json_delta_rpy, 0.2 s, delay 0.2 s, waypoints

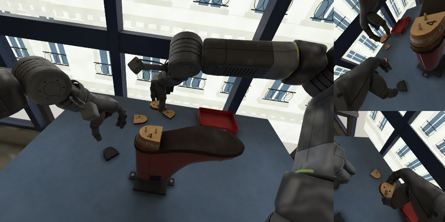R 494 -308 182, 0 0 -100, 95 -31 0, 40, tips 16 19 124, 23 73 125, 6 75 125, -10 42 56, -22 41 51. L 500 -143 136, 0 0 -100, -30 95 0, 59, tips 14 -10 125, 24 -83 125, 7 -83 126, -10 -40 66, -22 -39 60. Base. Camera 159 -57 482, 59 -52 -62, -59 -80 11

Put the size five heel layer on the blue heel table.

{"right": {"position": {"x": 0.5, "y": -50.0, "z": -90.0}, "rotation": {"roll": 0.4, "pitch": -0.2, "yaw": 10.5}, "grip": 0.27, "thumb": {"thumb_x": 0.6, "thumb_y": 10.1, "thumb_z": -1.6}, "index": {"index_x": -0.5, "index_y": -5.2, "index_z": -0.9}, "middle": {"middle_x": -0.1, "middle_y": -6.0, "middle_z": -1.4}, "ring": {"ring_x": 0.7, "ring_y": -0.5, "ring_z": 0.4}, "little": {"little_x": 0.7, "little_y": -0.8, "little_z": 0.4}}, "left": {"position": {"x": -19.9, "y": -10.2, "z": 100.0}, "rotation": {"roll": 0.0, "pitch": 0.0, "yaw": 11.5}, "grip": 0.62, "thumb": {"thumb_x": 0.1, "thumb_y": -0.7, "thumb_z": 0.0}, "index": {"index_x": -0.3, "index_y": -0.3, "index_z": 0.0}, "middle": {"middle_x": 0.0, "middle_y": 0.6, "middle_z": 0.0}, "ring": {"ring_x": 0.0, "ring_y": 0.1, "ring_z": -0.2}, "little": {"little_x": 0.2, "little_y": 0.0, "little_z": 0.0}}, "base": {"forward": 0.0, "left": 0.2, "turn_left": 0.0}}
